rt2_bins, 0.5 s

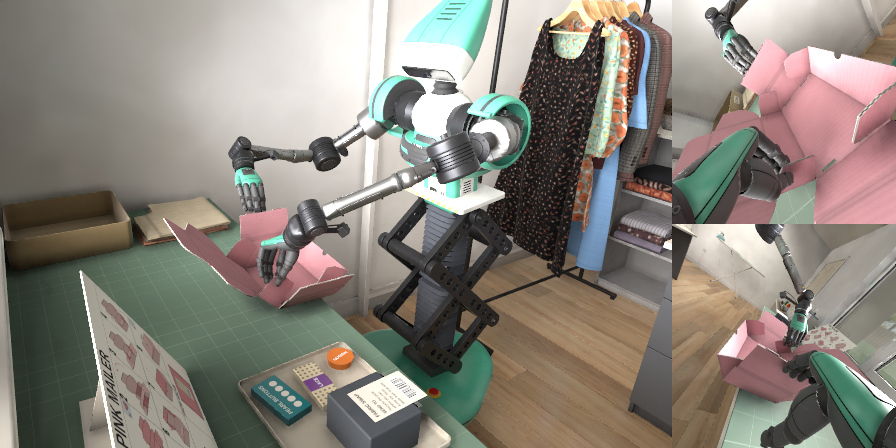R 552 -195 888, 7 34 -94, 20 92 35, 84, tips 15 -3 125, 21 96 126, 4 96 125, -13 97 122, -27 95 107. L 642 113 838, 27 -1 -96, 5 100 0, 0, tips 14 -40 124, 21 -52 126, 3 -51 125, -13 -47 122, -28 -49 109. Base. Camera 1115 1079 1440, -51 -77 -39, -84 54 3

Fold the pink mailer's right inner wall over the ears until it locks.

0 121 141 124 136 131 105 32 128 128 128 128 128 128 128 128 128 128 128 128 128 128 128 102 130 112 129 127 127 255 129 127 127 128 128 128 128 128 128 128 128 128 128 128 128 128 128 128
